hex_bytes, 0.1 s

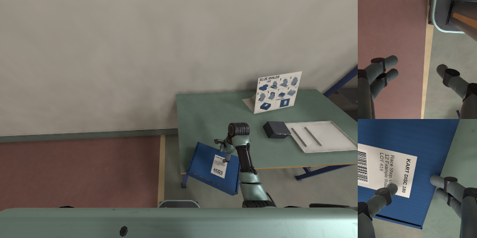R 269 692 278, -2 99 -10, 15 10 98, 55, tips 0 -40 146, 12 28 145, -12 37 146. L -287 894 -270, 0 97 -24, 100 0 0, 60, tips 0 39 145, 12 -38 147, -12 -38 147. Base. Head 0 52. Camera 1596, 0 78 62, 100 0 0

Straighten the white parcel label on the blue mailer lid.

7F680480680080080081F8008008008008218068007D980180080080080080080086E800800800800800800800800800800800800800800
